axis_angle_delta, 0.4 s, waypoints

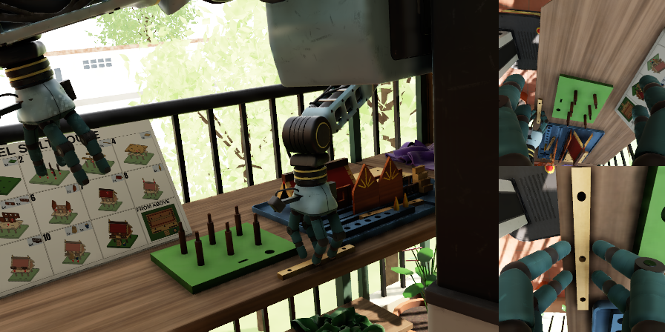R 257 -82 26, -1 0 -100, 98 -19 -1, 21, tips 18 -19 131, 19 19 131, -19 19 131, -19 -19 131. L 423 277 258, 2 -21 -98, 100 7 0, 112, tips 19 66 131, 19 -66 131, -19 -66 131, -19 66 131. Base. Camera -298 556 398, 73 -65 -23, -68 -73 -11

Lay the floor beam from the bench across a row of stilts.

right position: 0.0 -0.1 -1.2; rotation: 0.13 -0.98 0.15 0.6; gripper: 2.1; thumb: 0.1 -0.1 0.0; index: 0.0 0.0 0.0; middle: 0.0 0.0 0.0; ring: 0.0 0.1 0.0
left position: 0.0 0.0 0.0; rotation: 0.19 -0.95 0.25 0.1; gripper: 11.1; index: 0.0 0.0 0.0; middle: 0.0 0.0 0.0; ring: 0.0 0.1 0.0
base: 0.0 0.0 0.0
